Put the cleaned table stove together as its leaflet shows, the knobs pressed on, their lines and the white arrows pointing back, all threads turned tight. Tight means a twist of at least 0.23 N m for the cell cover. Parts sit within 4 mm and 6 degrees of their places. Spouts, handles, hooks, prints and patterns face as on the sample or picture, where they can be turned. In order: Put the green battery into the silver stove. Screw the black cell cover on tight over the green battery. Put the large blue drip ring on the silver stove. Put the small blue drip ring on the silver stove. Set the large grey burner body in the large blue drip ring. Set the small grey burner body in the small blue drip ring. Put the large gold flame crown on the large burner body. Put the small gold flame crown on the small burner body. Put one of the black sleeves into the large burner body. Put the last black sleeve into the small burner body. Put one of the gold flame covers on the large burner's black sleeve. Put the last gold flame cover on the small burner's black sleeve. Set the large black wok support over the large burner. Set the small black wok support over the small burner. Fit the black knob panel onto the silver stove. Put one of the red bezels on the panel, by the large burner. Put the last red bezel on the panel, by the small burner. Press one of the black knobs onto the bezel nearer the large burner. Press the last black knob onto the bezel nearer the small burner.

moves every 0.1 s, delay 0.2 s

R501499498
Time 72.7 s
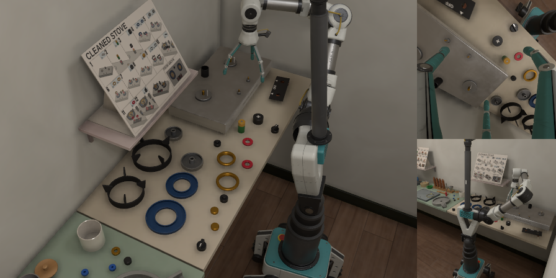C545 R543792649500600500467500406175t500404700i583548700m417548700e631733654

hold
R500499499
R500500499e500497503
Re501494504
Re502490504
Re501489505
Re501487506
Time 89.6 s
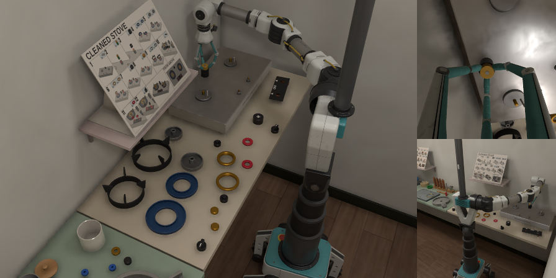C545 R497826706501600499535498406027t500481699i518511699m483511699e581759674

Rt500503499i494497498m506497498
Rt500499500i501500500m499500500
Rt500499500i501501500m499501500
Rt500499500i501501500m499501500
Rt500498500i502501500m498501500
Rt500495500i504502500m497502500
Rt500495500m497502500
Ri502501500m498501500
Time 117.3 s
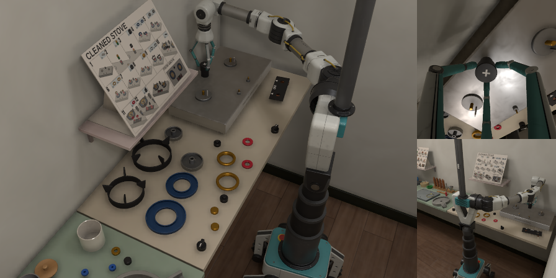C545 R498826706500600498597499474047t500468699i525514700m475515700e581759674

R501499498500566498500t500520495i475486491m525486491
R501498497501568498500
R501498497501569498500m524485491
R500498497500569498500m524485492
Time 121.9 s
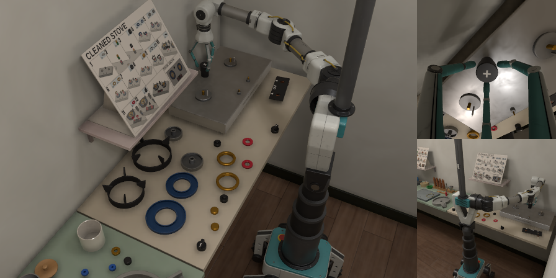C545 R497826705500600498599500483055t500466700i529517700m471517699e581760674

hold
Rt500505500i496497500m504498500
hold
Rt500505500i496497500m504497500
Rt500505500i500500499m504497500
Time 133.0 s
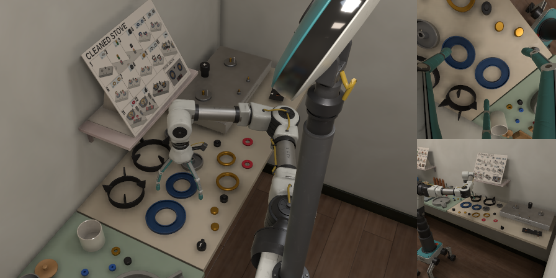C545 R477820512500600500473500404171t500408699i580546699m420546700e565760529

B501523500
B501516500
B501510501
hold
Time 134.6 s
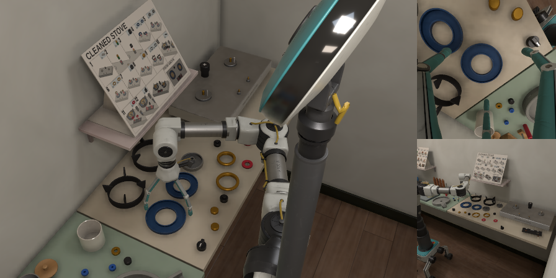C545 R465830501500600500486500401171t500408699i580546699m420546700e554762515

R491539501501492501500
R497523499
R500511499
hold
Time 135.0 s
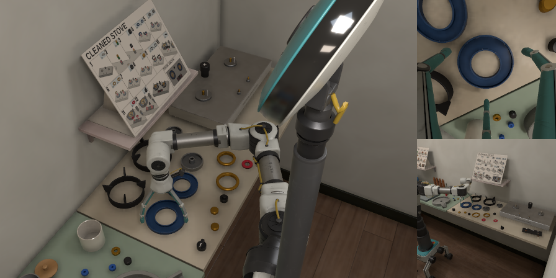C545 R460846502500600500500500400171t500408699i580546699m420546700e547765515

hold
hold
hold
R501507499499500500500
R501515500
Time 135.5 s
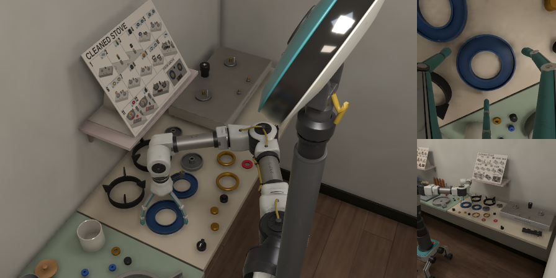C545 R460848502500600501501501400171t500408699i580546699m420546700e547766515

R501520500
R501519500
R501513499
hold
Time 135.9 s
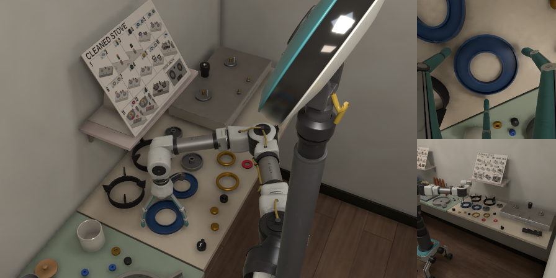C545 R460853503500600500501500400171t500408699i580546699m420546700e547767515

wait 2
Rt500504500i497498500m502499500
Rt500506500i495497500m504498500
Rt500506500i495497500m504497500
Rt500507500i495497500m505497500
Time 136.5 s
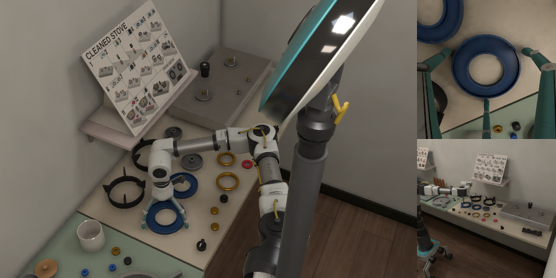C545 R460856503500600500501500400170t500409699i579546699m421546700e547768515

Rt500507500i494497500m505497500
Rt500507501i494497501m505497501
Rt500507501i494497501m506497501
Rt500502501i499499501m505497501
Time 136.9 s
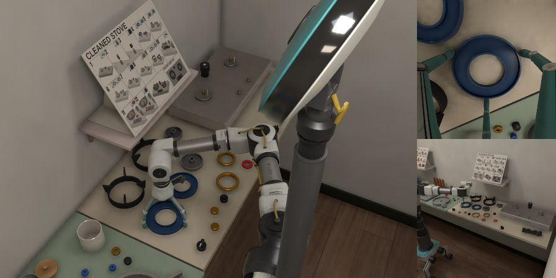C545 R460856503500600500501500400156t500417699i573542699m425543699e547768515

Ri498498501m501499501
Rt500508501i490493502m508495502
Rt500516502i481489503m517490503
Rt500520502i476486503m523486503
R500499499t500518502i476485503
R500494499
R501487499
R501478502
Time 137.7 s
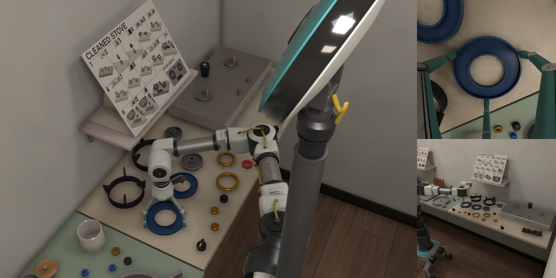C545 R460855503500600500501500400149t500422699i570542699m428542699e547768515

R502471505
R503472507
R503478508
R502486506
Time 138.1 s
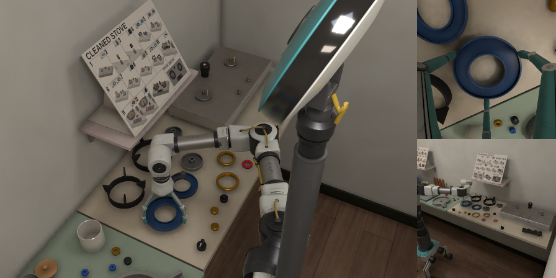C545 R460849504500600500501500400149t500422699i570542699m428542699e548767515

R501492503
R501496500
hold
Rm523487504
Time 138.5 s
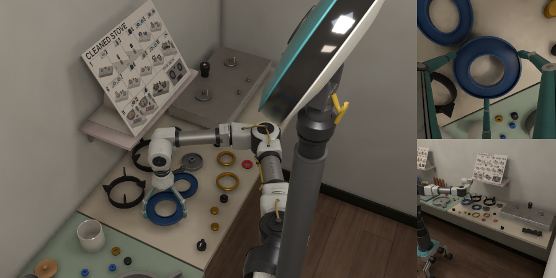C545 R460845506500600500501500400149t500422699i570542699m428542699e549766515

hold
hold
hold
R500499499
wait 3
R507496504
R515494510
R528490519500499500500
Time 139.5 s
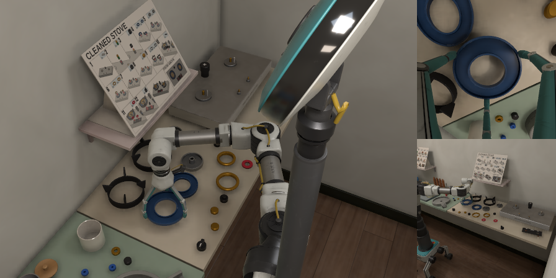C545 R460845506500600500501500400149t500422699i571541699m428542700e549766515

R538487527
R547485533
R551483537
R553483539500499500500
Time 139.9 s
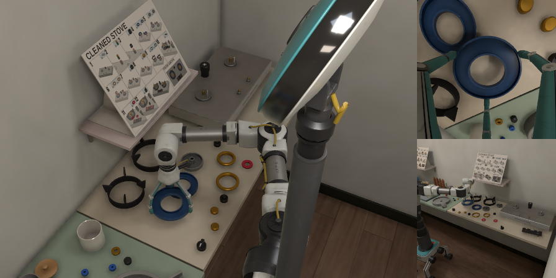C545 R467843512500600500502500400149t500422699i571541699m428542700e556765515

R554482539
R554482539
R554482539i476486503m522487503e542497487
R554482539501499500500e538499487
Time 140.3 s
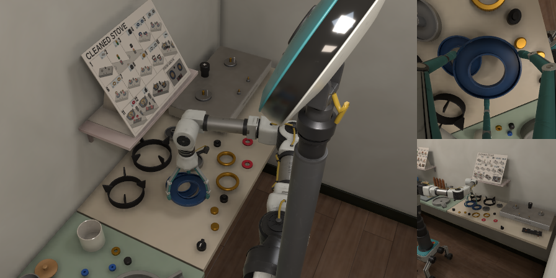C545 R484838525500600499502499400149t500422699i571541699m428542700e572762512

R554482539e535502487
R554482539e531500486
R554483538e526500488
R554483539
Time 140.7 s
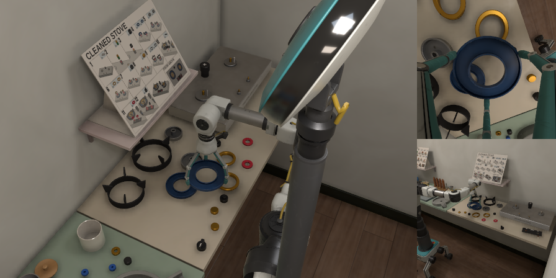C545 R501832538500600500503500400149t500422699i570542699m428542700e586762508

R554483539500499499500
R554482539
R554482538
R553482538501499500500
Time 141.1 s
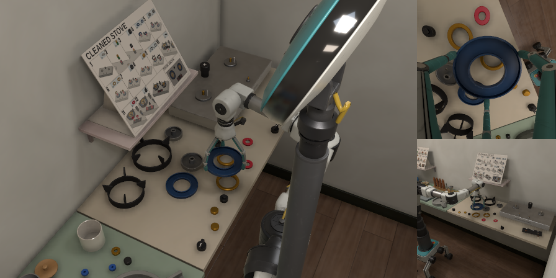C545 R519827552500600500504500400149t500422699i570542699m428542700e594761504

R550484536e506502497
R542486529e502502499
R531489522
R519493512
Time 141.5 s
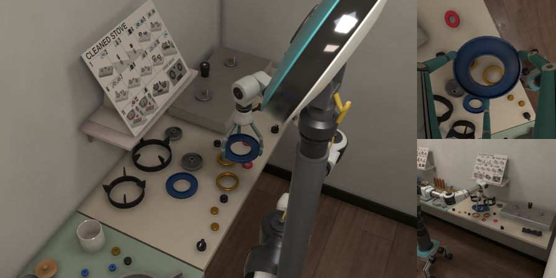C545 R536822565500600500505500400149t500422699i570542699m428542700e599761501

hold
hold
hold
hold
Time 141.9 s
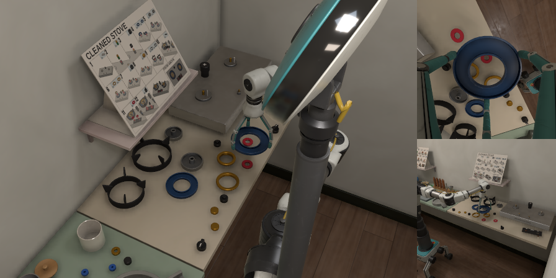C545 R544820571500600500505500400149t500422699i570542699m428542700e599761501

hold
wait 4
B500498501
B499492503
B498485507
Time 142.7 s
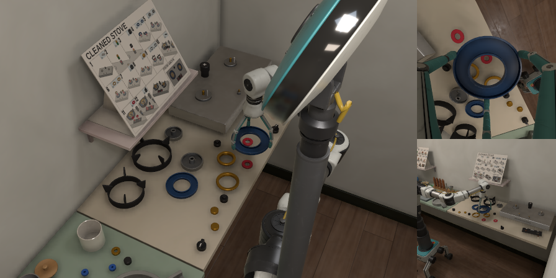C545 R544820571500600500505500400149t500422699i570542699m428542700e599761501

B497477510
B497469513
R501501502 B496463516
B495458519
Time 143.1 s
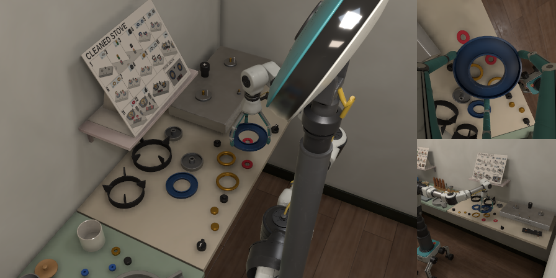C545 R542819577500600501508501400149t500422699i570542699m428542700e599761507

B494453522
B494449524
B494446525
B494444525
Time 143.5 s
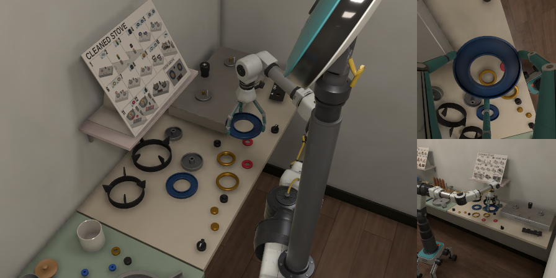C545 R537820595500600500514500401149t500422699i570542699m428542700e598761527

B494442526
B494442526
B494444525
B495447524
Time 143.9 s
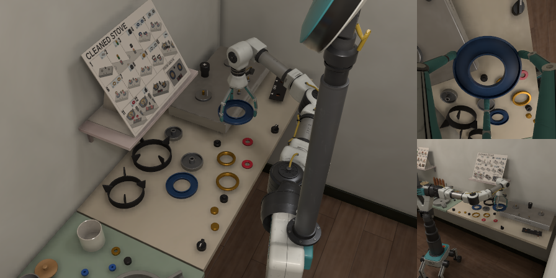C545 R530820618500600500521500402149t500422699i570542699m428542700e596761554

B495450523
B495454521
B495459519
B496465516
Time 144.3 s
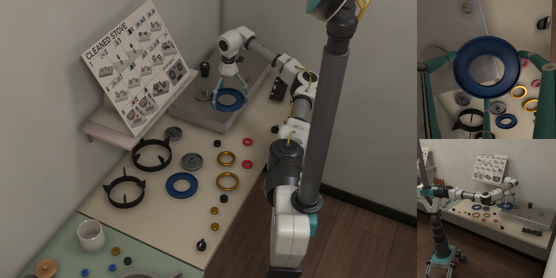C545 R521820638500600500528500404149t500422699i570542699m428542700e592761579

B497472513
Rt501518502i476487503m522488503 B498479509
Rt501518502 B498486506
Rt501517502
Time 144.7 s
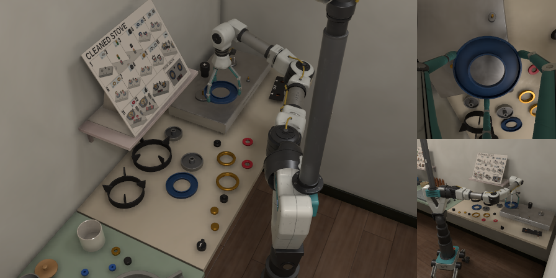C545 R515820650500600500533500405149t500422699i570542699m428542700e589761596

Rt501517502
hold
Rt501517502
Rt501517502
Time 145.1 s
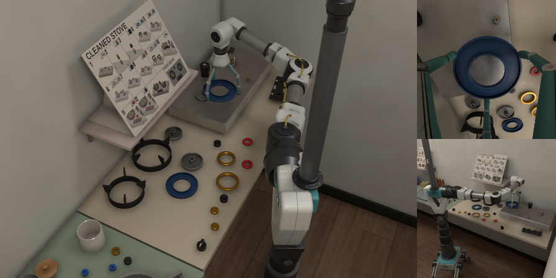C545 R514820651500600500533500406149t500422699i570542699m428543700e588761599

Rt501517502
Rt501517502
Rt501517502
Rt501517502
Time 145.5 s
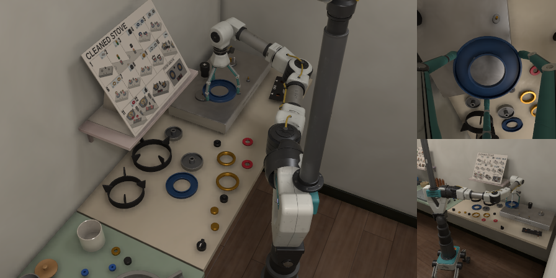C545 R514820651500600500533500406149t500422699i570542699m428543700e588761599

Rt501517502
Rt501517502
Rt501517502
Rt501517502
Rt501517502
R498498500t501517502
R493498504t501517502
R485498510500499500500t501517502
R475497519t501517502
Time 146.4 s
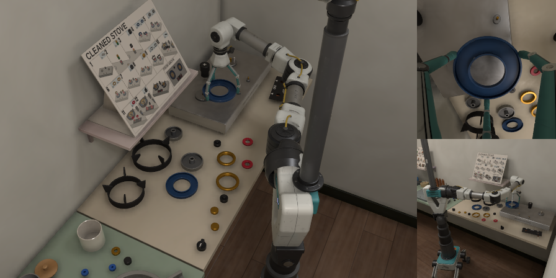C545 R514820651500600500533500406149t500422699i570542699m428543700e587761600

R465498525500499500500t501517502m522488503
R458502530500499500500t501517502
R461512528t501517502
R471527520t501517502
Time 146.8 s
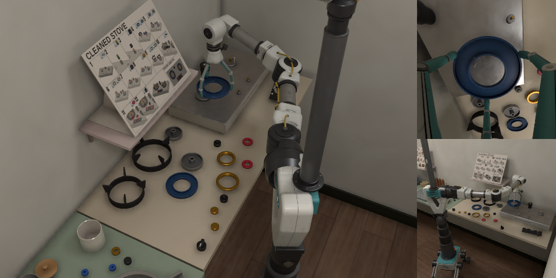C545 R505819658500600499534500406149t500422699i570542699m428543700e577760602

R484534511t501517502
R494533504t501517502
R499524501t501517502
R501513499t501517502
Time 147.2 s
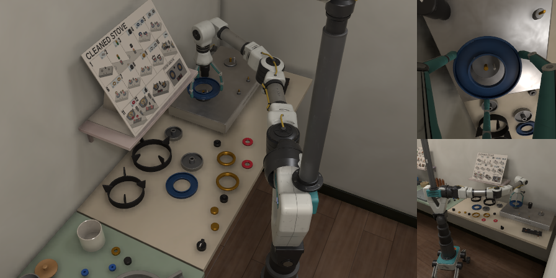C545 R496828665500600499535499406149t500422699i570542699m428543700e562761603

Rt501517502
Rt502517502
Rt502517502
Rt502517502
